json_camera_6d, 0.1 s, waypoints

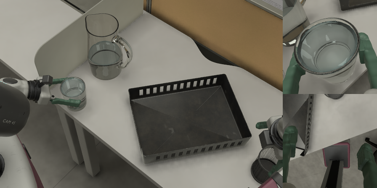R 297 127 864, 3 37 93, 13 92 -37, 100. L -232 -7 1260, 84 3 54, 32 78 -54, 84. Camera 1106, 2 -57 -82
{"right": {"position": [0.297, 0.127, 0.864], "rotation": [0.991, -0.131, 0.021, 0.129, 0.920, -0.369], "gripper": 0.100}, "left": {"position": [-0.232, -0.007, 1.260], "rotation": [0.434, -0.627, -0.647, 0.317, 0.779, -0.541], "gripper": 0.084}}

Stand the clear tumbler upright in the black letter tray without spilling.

{"right": {"position": [0.296, 0.127, 0.863], "rotation": [0.990, -0.135, 0.026, 0.135, 0.920, -0.368], "gripper": 0.100}, "left": {"position": [-0.231, -0.011, 1.254], "rotation": [0.435, -0.616, -0.656, 0.313, 0.787, -0.531], "gripper": 0.074}}
